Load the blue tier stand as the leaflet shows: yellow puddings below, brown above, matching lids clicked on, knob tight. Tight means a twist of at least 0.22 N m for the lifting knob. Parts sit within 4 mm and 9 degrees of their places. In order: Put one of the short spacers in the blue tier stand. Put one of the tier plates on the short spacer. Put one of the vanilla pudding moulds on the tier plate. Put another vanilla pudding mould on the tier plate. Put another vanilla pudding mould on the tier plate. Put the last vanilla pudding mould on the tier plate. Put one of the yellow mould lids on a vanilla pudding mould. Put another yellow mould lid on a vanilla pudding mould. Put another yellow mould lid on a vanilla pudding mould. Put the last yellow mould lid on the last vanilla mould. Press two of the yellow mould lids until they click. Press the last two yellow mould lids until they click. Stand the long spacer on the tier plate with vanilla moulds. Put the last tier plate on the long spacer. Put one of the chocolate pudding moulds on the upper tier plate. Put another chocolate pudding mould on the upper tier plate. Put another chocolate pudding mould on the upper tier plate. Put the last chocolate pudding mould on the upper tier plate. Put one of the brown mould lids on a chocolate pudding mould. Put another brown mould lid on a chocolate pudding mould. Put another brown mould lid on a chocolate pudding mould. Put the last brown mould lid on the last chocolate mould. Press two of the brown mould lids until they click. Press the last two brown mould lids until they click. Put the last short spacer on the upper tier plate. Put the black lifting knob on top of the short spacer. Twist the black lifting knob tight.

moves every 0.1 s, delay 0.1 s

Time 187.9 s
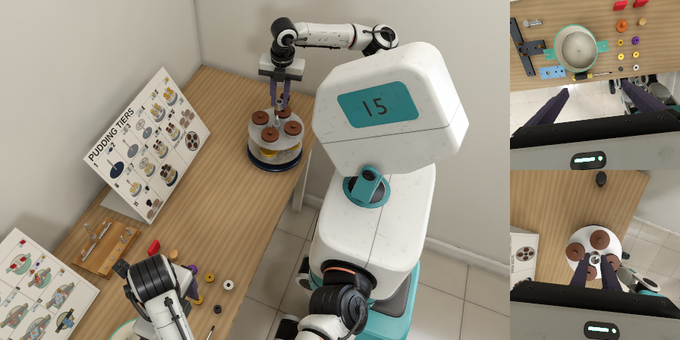C554 R516731481501600501597500477025e587681498 L457720308500600500538500592128e492686251

R499503495
R499501499
hold
hold
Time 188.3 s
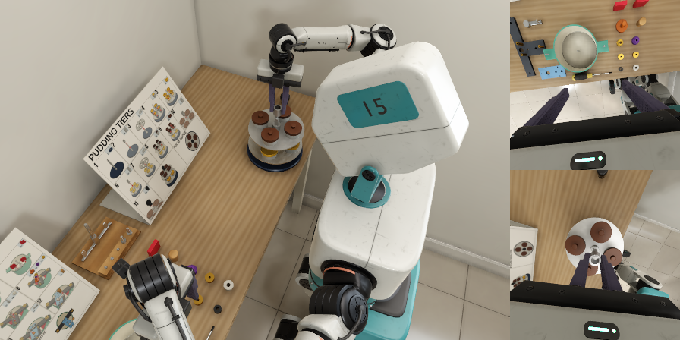C554 R515732479500600500597500477025e586681498 L457720308500600500538500592128e492686251

R500507500e502499500
R500513500
R500515500
R500515500
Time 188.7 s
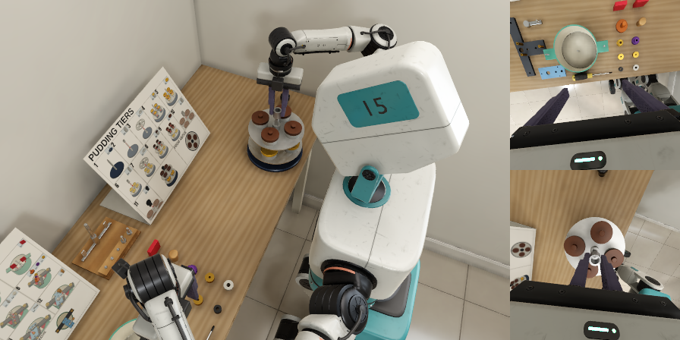C554 R515737479500600500597500477025e587682498 L457720308500600500538500592128e492686251

R500515500
R499514500
R500512500
R500509500
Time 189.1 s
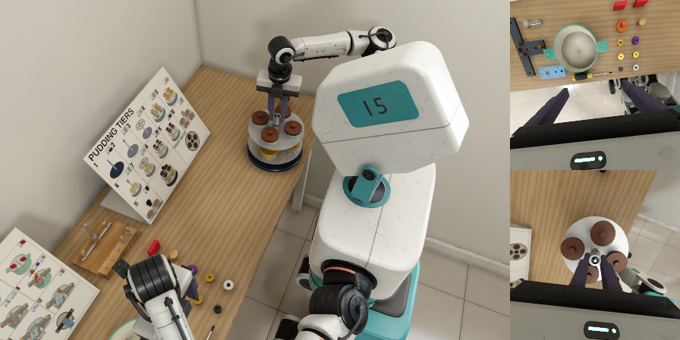C554 R515743479500600500597499477025e587684499 L457720308500600500538500592128e492686251

R500505500
hold
hold
R500500500500500500519
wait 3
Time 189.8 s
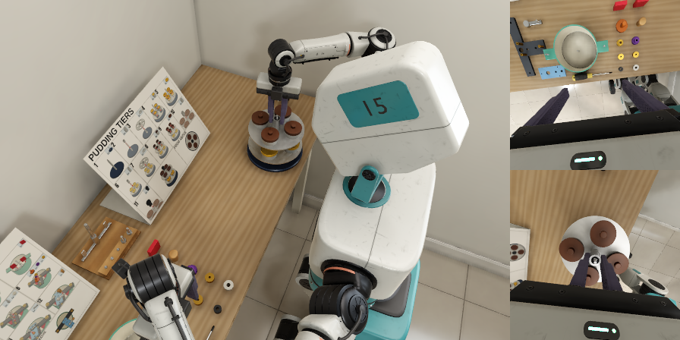C554 R515744479500600500597500477025e587685499 L457720308500600500538500592128e492686251

hold
hold
R501495502
R501484505
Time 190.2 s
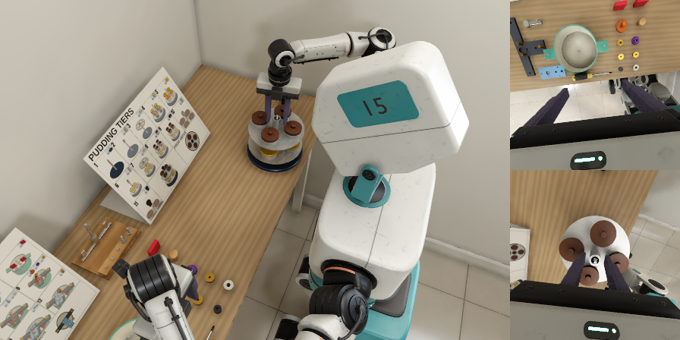C554 R515744479500600500597500477044e587685499 L457720308500600500538500592128e492686251

R503480516
R506485532
R509496545
R510507550e513507500
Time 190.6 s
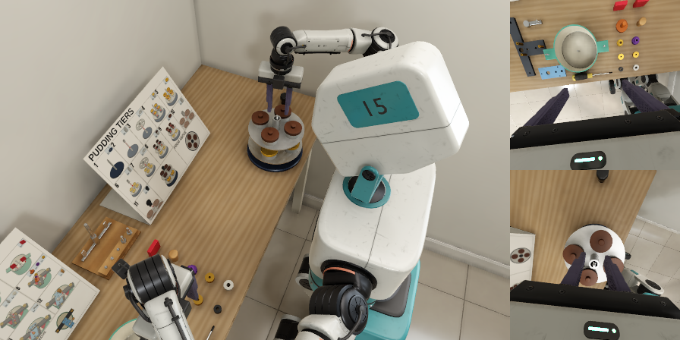C554 R517737489500600499597500477044e591686499 L457720308500600500538500592128e492686251

R510515549501500500512
R509518549
R509522548
R509524547
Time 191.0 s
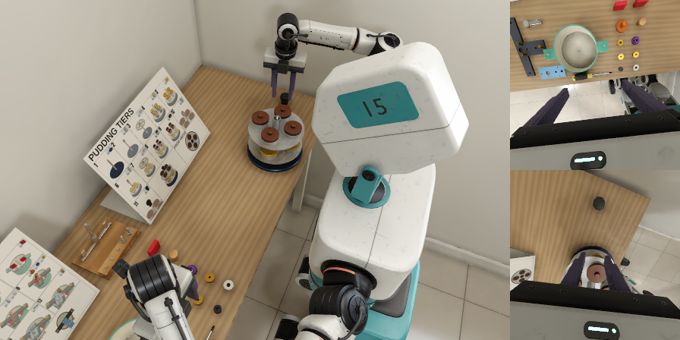C554 R522744511500600499597500477056e595690499 L457720308500600500538500592128e492686251

R509526546
R508528545
R507532540
R506536533
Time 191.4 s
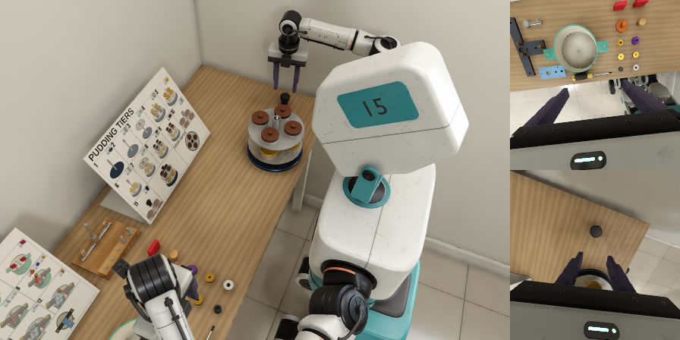C554 R525756531500600499597500477056e593693500 L457720308500600500538500592128e492686251

R504533523e493502501
R501525512
R500515505
R500507501
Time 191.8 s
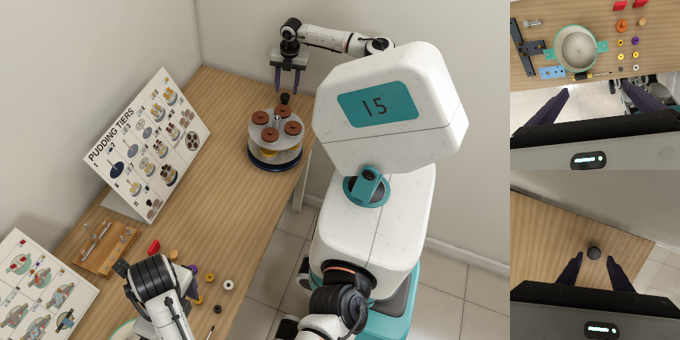C554 R527769540500600500597500477056e590694500 L457720308500600500538500592128e492686251

hold
hold
R499509500
R498518500
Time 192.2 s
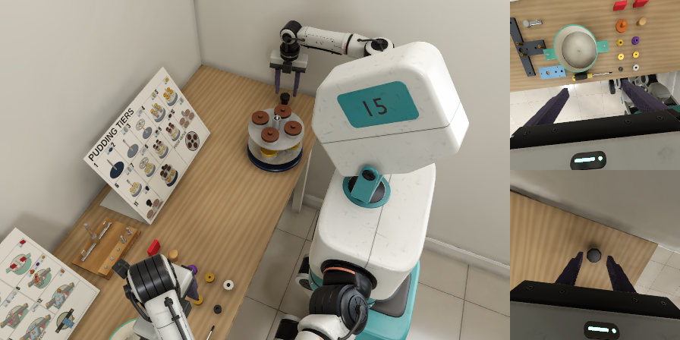C554 R527770540500600500597500477056e590694500 L457720308500600500538500592128e492686251

R499519500
R500514500
R500507500
hold
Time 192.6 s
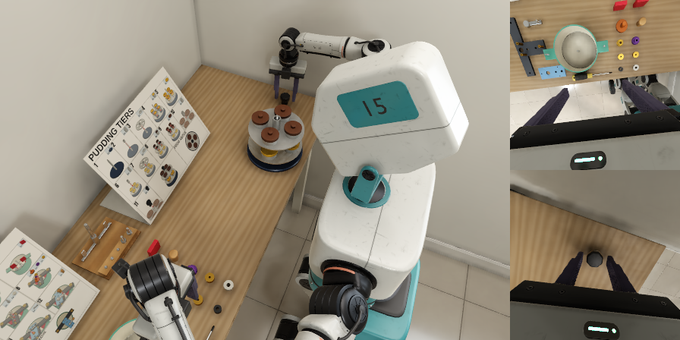C554 R527777540500600500597500477056e589696500 L457720308500600500538500592128e492686251

hold
R500500500500500500460
R500500500500500500460
R500500500500500500460
hold
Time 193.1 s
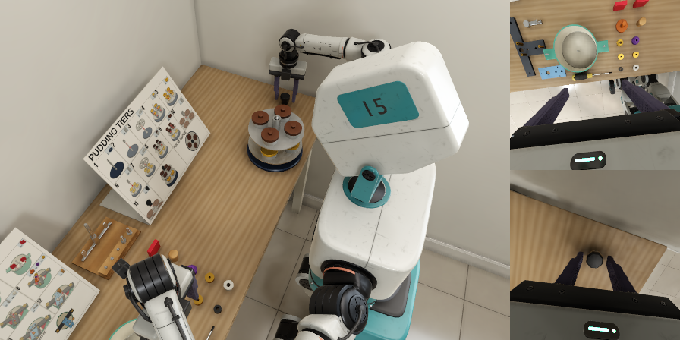C554 R527777540500600500597500477042e589696500 L457720308500600500538500592128e492686251

R500500500500500500460
R500500500500500500490
R500498500500500500490
R500489500500500500490
R499478498
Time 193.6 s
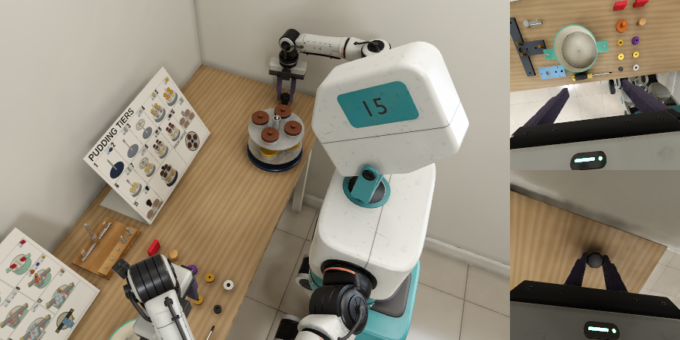C554 R527776540500600500597500477036e590695500 L457720308500600500538500592128e492686251

R498466493
R497457488
R497455481
R496457474
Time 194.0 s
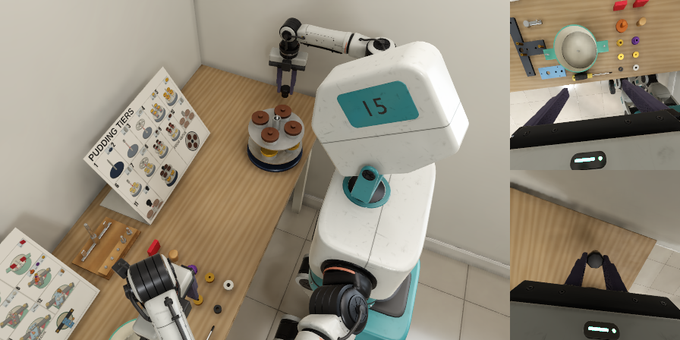C554 R526760536500600500597501477036e593693500 L457720308500600500538500592128e492686251

R494461468
R493465463e502489498
R492470459
R492474456
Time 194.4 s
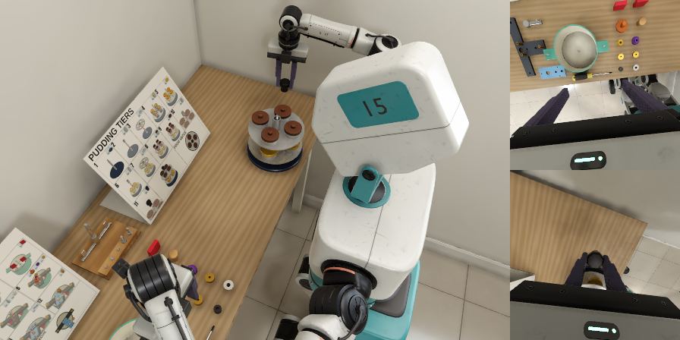C554 R523743521500600501597501477036e594689499 L457720308500600500538500592128e492686251

R492477455
R491479453
R491481452
R491483452
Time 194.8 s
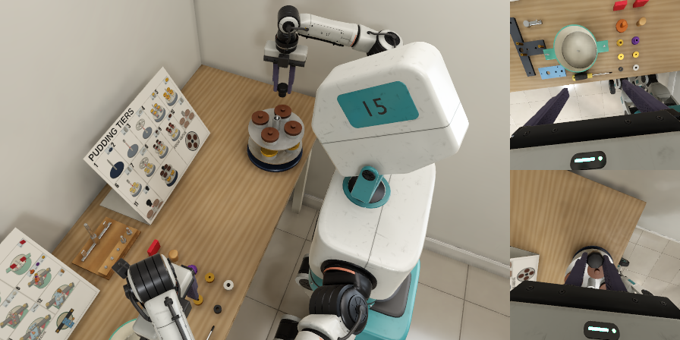C554 R520733501500600501597500477036e591685498 L457720308500600500538500592128e492686251

R491487454e488484497
R491492457
R494501469
R497508483
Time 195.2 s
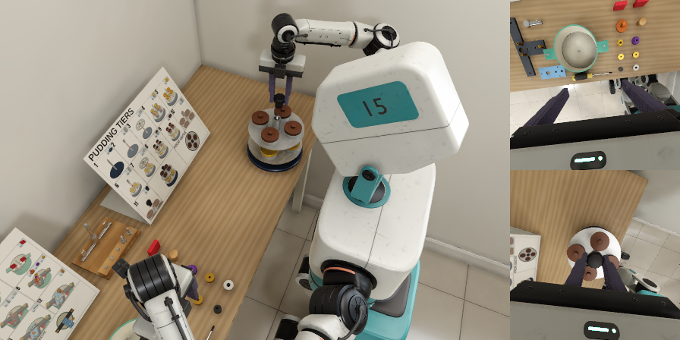C554 R516728483500600501597500477036e587680497 L457720308500600500538500592128e492686251

R498507494
hold
hold
R500500500
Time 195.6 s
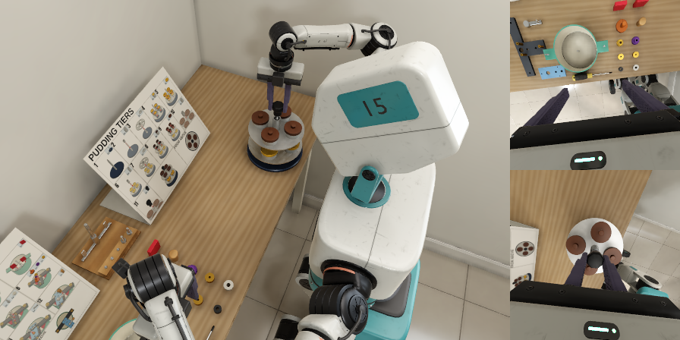C554 R515731479500600500597500477036e586680498 L457720308500600500538500592128e492686251

R500501500
R500503499
R500506499
R500507499
R500506500
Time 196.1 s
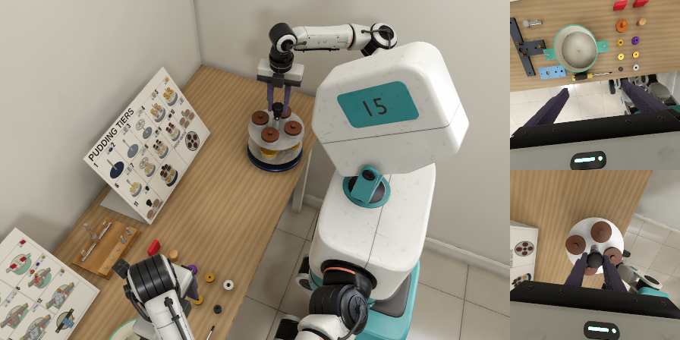C554 R515733479500600500597500477036e586681498 L457720308500600500538500592128e492686251

R500505500
R500505500
hold
hold
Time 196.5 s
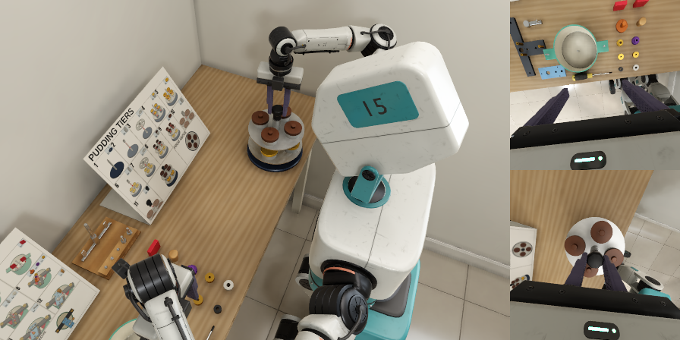C554 R515735479500600500597500477036e586682498 L457720308500600500538500592128e492686251

R500502500500522500500
R500502500500545500500e502496499
R500502500500553500500
R500502500500553500500
